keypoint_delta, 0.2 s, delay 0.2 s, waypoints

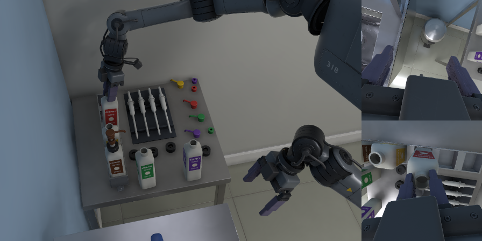R -250 1232 1101, -19 97 -17, -49 5 87, 27. L 202 1059 603, -47 87 -16, -31 0 95, 94. Base. Camera 2243, 0 78 62, 100 0 0

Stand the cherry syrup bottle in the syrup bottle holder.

R492518486488502527514499481 L500500500 B500500500
